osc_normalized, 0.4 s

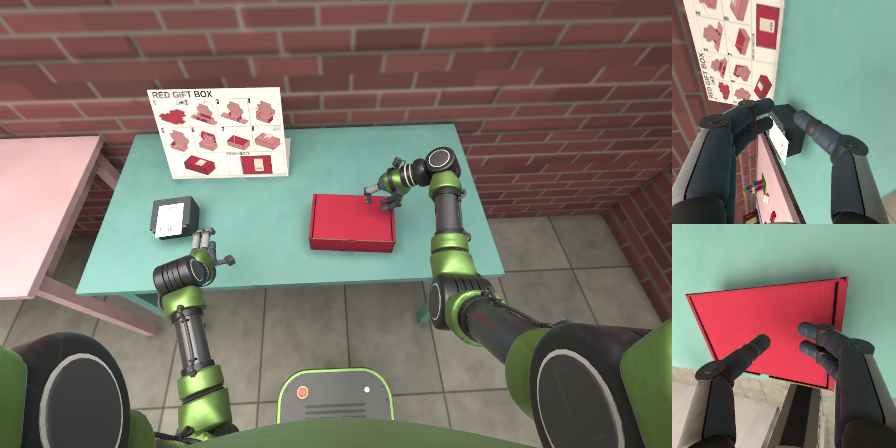R 624 -147 126, 9 32 -94, -8 -94 -33, 31, tips 0 -24 146, 12 23 147, -12 24 147. L 513 334 129, 90 11 -43, -43 -6 -90, 22, tips 0 20 146, 12 -19 146, -12 -19 147. Base. Camera 100 -3 906, 50 -2 -86, -4 -100 0

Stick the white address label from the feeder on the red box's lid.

[0.003, -0.126, 0.004, -0.037, 0.051, 0.018, 0.53, 0.000, 0.000, 0.000, 0.000, 0.000, 0.000, 0.000, 0.000, 0.000, 0.015, 0.585, -0.077, -0.008, -0.028, 0.005, 0.66, 0.000, 0.000, 0.000, 0.000, 0.000, 0.000, 0.000, 0.000, 0.000, 0.000, 0.000, 0.000]
